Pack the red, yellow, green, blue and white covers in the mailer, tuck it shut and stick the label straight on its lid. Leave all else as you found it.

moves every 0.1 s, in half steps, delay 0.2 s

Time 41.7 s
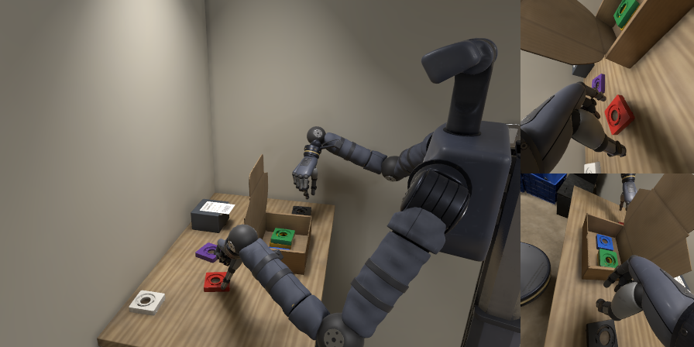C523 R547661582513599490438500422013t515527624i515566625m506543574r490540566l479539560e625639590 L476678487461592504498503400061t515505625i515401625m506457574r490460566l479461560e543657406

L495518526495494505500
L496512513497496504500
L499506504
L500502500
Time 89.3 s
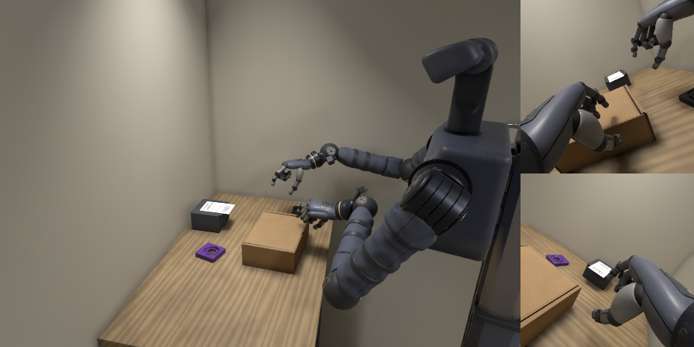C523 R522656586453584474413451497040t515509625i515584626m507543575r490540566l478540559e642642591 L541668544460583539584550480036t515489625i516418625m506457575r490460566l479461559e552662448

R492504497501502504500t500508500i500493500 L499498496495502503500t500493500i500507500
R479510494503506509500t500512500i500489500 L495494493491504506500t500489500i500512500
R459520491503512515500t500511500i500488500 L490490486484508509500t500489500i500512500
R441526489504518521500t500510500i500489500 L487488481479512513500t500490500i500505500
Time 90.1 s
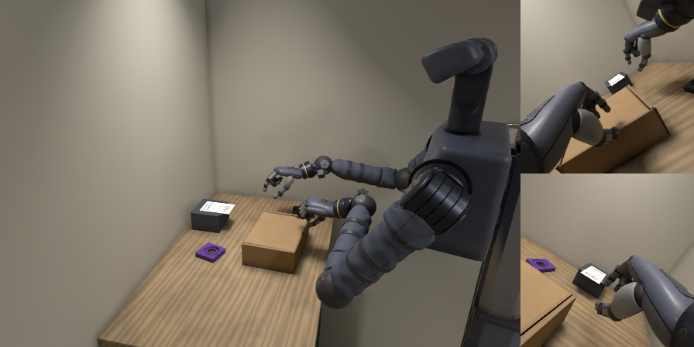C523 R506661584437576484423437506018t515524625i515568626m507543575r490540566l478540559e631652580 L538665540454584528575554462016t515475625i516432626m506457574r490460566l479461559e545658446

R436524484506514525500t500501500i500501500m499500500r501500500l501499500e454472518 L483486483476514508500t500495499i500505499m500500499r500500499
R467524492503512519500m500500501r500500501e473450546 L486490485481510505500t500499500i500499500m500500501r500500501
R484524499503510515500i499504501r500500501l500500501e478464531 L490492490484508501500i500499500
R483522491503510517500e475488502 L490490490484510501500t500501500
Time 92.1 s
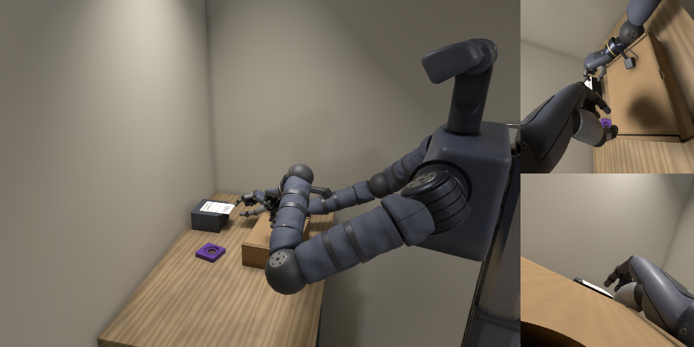C523 R483674577411544506457411515014t515526625i515568626m507543574r490540566l479539560e611649575 L509655520461592495504496400012t515472624i516434625m506457575r490460567l479461559e516630421

Rt500499500 L469506482506532511500
L473506483506528513500
L480504488504520511500
Rt500499501 L487504492505512507500
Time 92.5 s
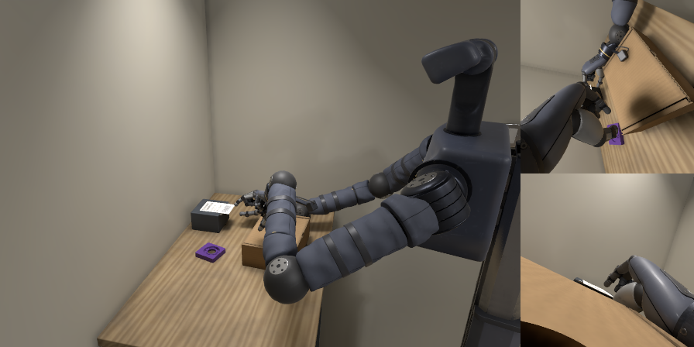C523 R483674577411544506457411515014t515527624i515568626m507543574r490540566l479539560e611649575 L502656516455589508479499402012t515472624i516434625m506457575r490460567l479461559e516627410

L494502497504506503500
hold
L500500500
hold
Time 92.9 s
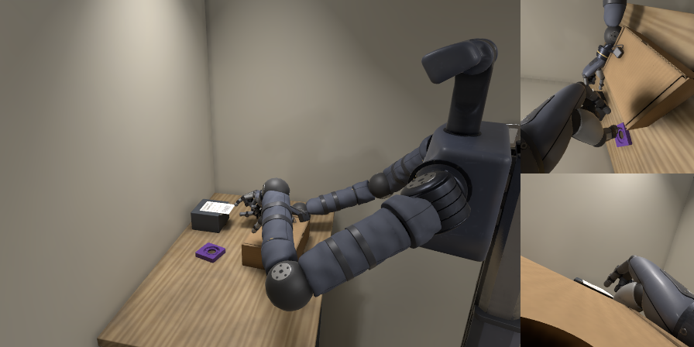C523 R483674577411544506457411515015t514526625i515568626m507543574r490540566l479539560e611649575 L499656515452587515471500404012t515472624i516434625m506457575r490460567l479461559e517627407

R500504500t501500500
R491504503
R483504505
R472502507
R466500510
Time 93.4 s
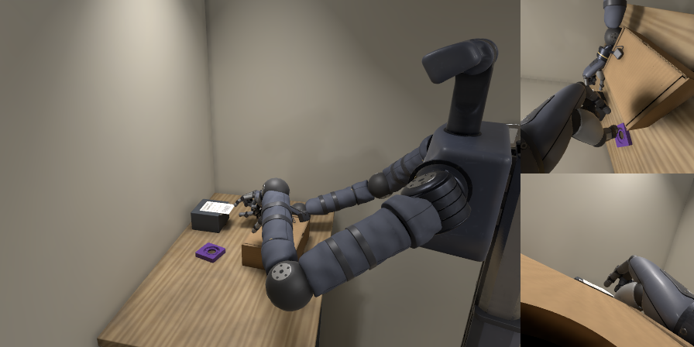C523 R481675577410544506457411515015t515526625i515568626m507543574r490540566l479539560e609649574 L499656515452587515471500404012t515472624i516434625m506457575r490460567l479461559e517627407

R470500509
R477498506
R489498504500500500500
R498500502
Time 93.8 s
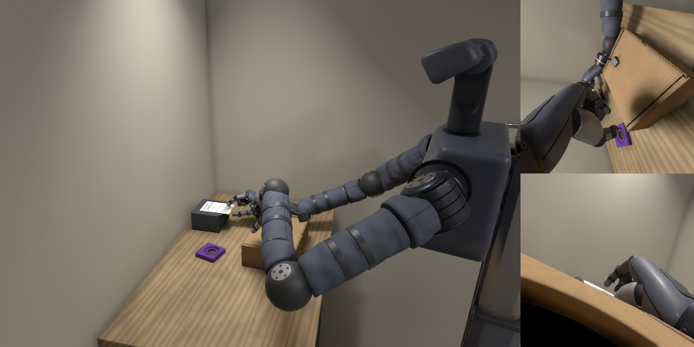C523 R474675579410544506458411515015t515526625i515568626m507543574r490540566l479539560e601646571 L499656515452587515471500404012t515472624i516434625m506457575r490460567l479461559e517627407

hold
Rt499505500i500495500
Rt500506500
Rt500506500i501494500
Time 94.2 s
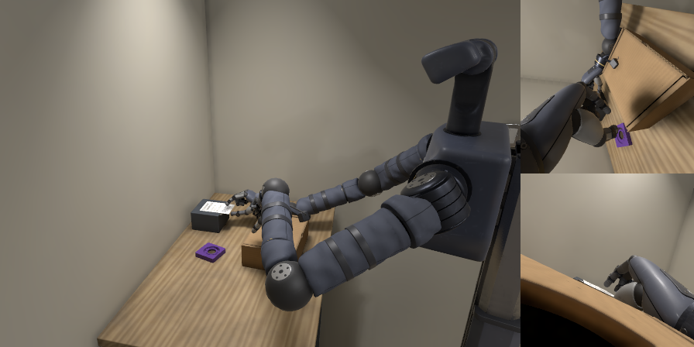C523 R474675579410544506458411515013t515527625i515566626m507543574r490540566l479539560e600645571 L499656515452587515471500404012t515472624i516434625m506457575r490460567l479461559e517627407

Rt500506500i501494500
Rt500505500i501494500
Rt500505500i501494500
Rt500505500i501494500
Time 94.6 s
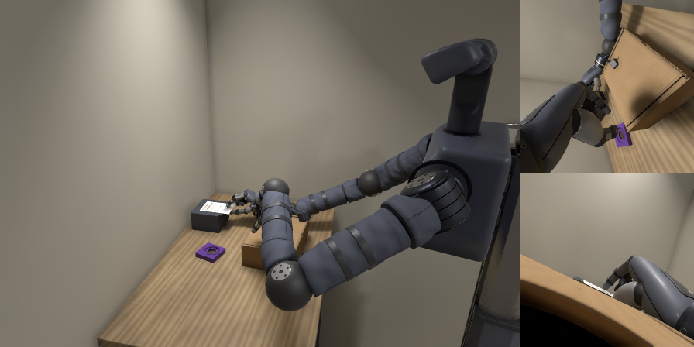C523 R474675579410544506458411515002t515535625i516559626m507543574r490540566l479539560e600646571 L499656515452587515471500404012t515472624i516434625m506457575r490460567l479461559e517627407

Rt500505500i501494500
Rt500506499i500499499
Rt500504498i500494498m500500499l500500499
Rt500508497i501490496m500500497r500500497l500500498
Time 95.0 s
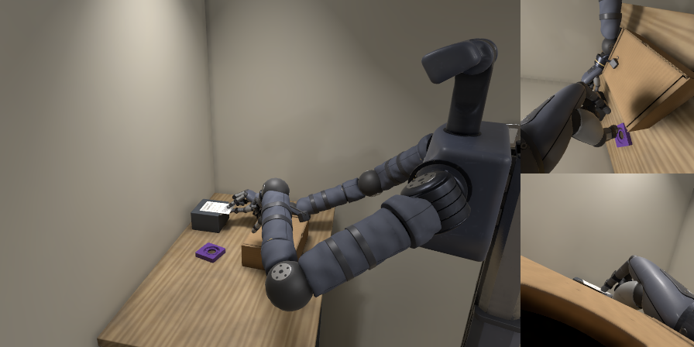C523 R474674579410544506458411515000t515539625i517555626m507543574r490540566l479539560e600646571 L499656515452587515471500404012t515472624i516434625m506457575r490460567l479461559e517627407

Rt501508497i502487496l501500497
R500500500t501510496i502486495m500500497r500500497
R500498500t501509497i502488496m500500497r500500497l501501497
R504488499t501508497i502489496m500500497r500500497
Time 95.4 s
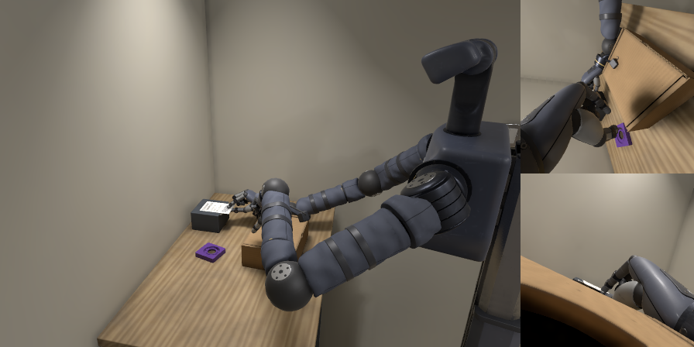C523 R474674579410543506458411515000t515541624i516554626m507544571r490540563l479539557e600645571 L499656515452587515471500404012t515472624i516434625m506457575r490460567l479461559e517627407

R507476497t501507498m500500497r500500497l500500498
R511462498t501506498i502491497m500500497r500500497l500500498
R517448495500500502500m500500497l500500498
R519430495501500506500m500500497r500501498l500501498e535502520
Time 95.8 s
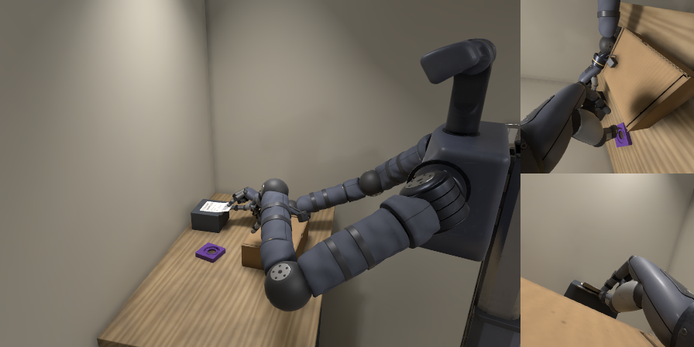C523 R475670579410544506457411515000t515541624i517552625m507544567r490540560l479540554e603646573 L499656515452587515471500404012t515472624i516434625m506457575r490460567l479461559e517627407

R519420493m500501498
R527434487498500502500i500493497m500501498r500501499l500501499
R538456478496502497500
R543466473495502495500t501505498r499502499e546546468
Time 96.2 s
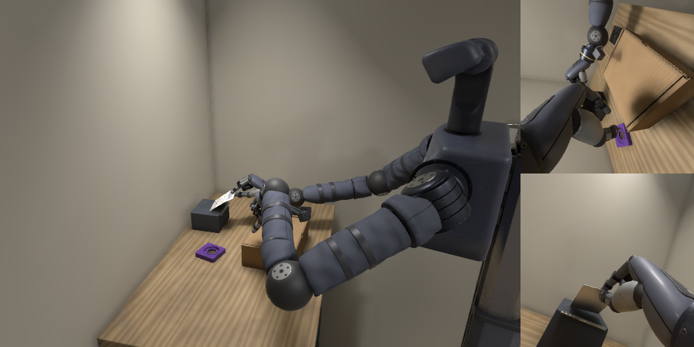C523 R480655577409542506459410516000t515541624i517552625m507545564r490541558l478541552e612649575 L499656515452587515471500404012t515472624i516434625m506457575r490460567l479461559e517627407

R557476464490500500500e556536480
R575490455485498505500m500500501e573528491
R584506448480496511500i501494498e580540472
R585512446476496520500e580542460
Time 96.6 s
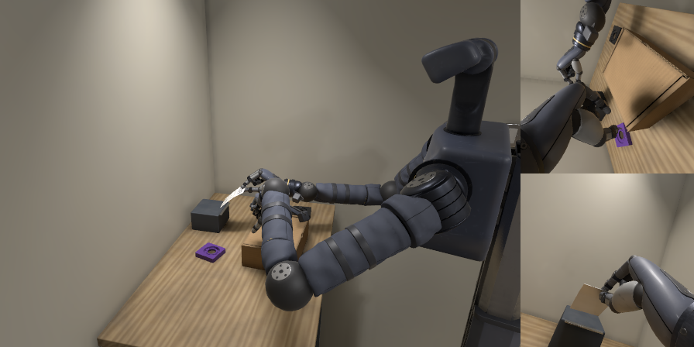C523 R492650570410543503459412523000t515541624i517552625m507545564r490542557l478541552e625658571 L499656515452587515471500404012t515472624i516434625m506457575r490460567l479461559e517627407

R580516439481496525500
R576512428491498525500
R571510419503502517500
R564510416515508507500
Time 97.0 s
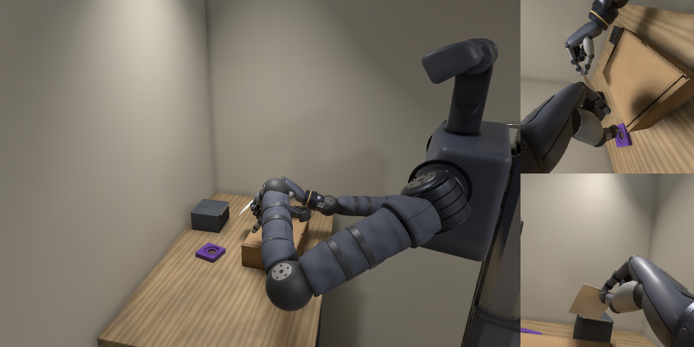C523 R510652557404528496472410533000t515541624i517552625m507545564r490543557l478541552e641664565 L499656515452587515471500404012t515472624i516434625m506457575r490460567l479461559e517627407

R553506420522512500500
R543502430525514494500
R529500450521510494500e527512452
R518500469513506494500e515506472
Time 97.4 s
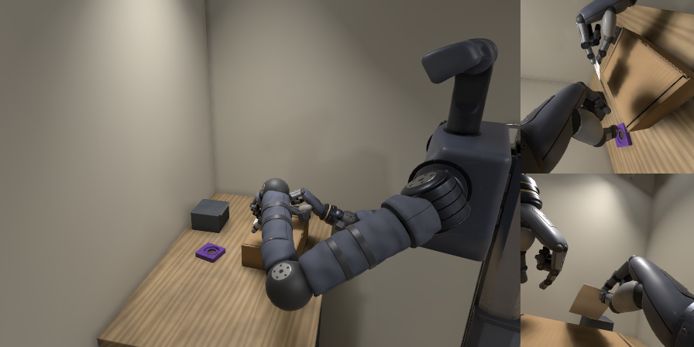C523 R522653541404527508475406522000t515541624i517552625m507545564r490543557l478541552e651669552 L499656515452587515471500404012t515472624i516434625m506457575r490460567l479461559e517627407

R509502483507504497500
R503502494
hold
hold
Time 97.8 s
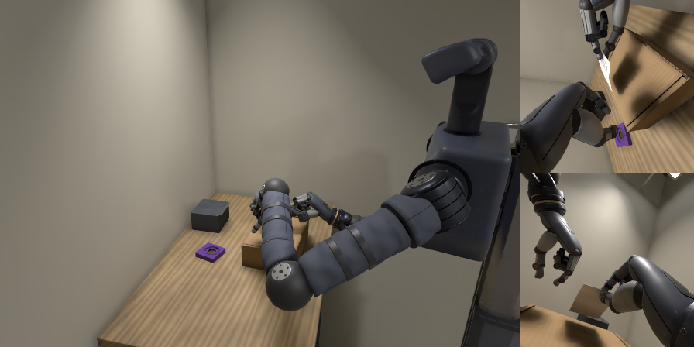C523 R525653536405529514473405516000t515541624i517552625m507545564r490543557l478541552e654670548 L499656515452587515471500404012t515472624i516434625m506457575r490460567l479461559e517627407

R498504502496498501500 L502502502
R497508504491498503500 L503506507
R497516504489498502500 L504510511
R498522502491498503500 L504512513
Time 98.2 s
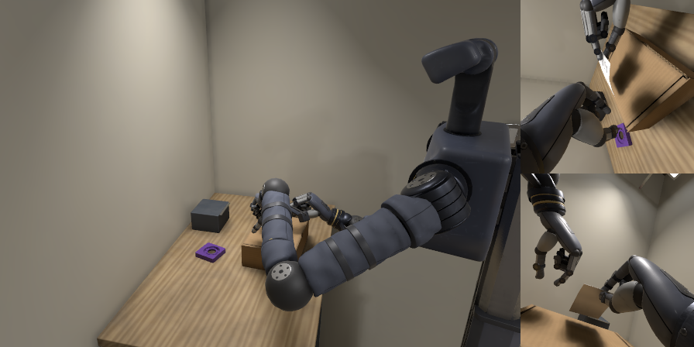C523 R524654537405528512474405519000t515541624i517552625m507545564r490543557l478541552e653670549 L500657515452587515471500404012t515472624i516434625m506457575r490460567l479461559e517627408

R502528500 L505516515
R506530499 L507518519
R511532496 L507516519
R513532496 L505512515
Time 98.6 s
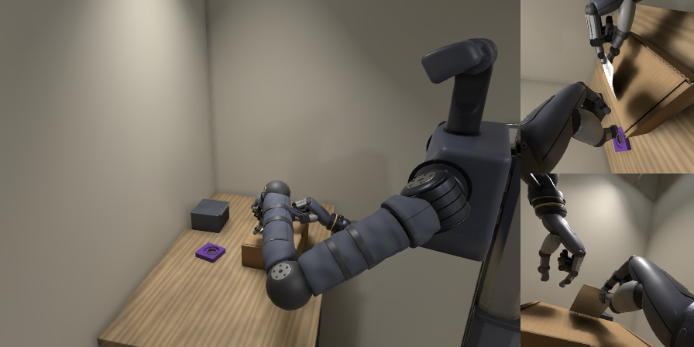C523 R525660537404528510475406523000t515541624i517552625m507545564r490543557l478541552e653669551 L501660519452587515471500404012t515472624i516434625m506457575r490460567l479461559e517629411

R513530496 L504510511
R511526498 L503506507
R504514499
hold
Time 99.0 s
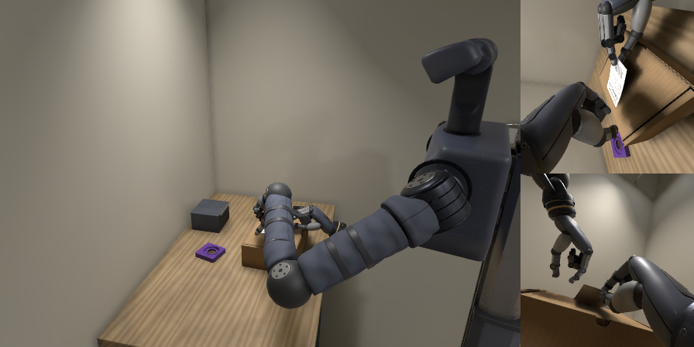C523 R527666536404527510475406522000t515541624i517552625m507545564r490543557l478541552e654669552 L502662521452587515471500404012t515472624i516434625m506457575r490460567l479461559e517631414

hold
hold
L504504513
L508508532
R502500500 L516512556
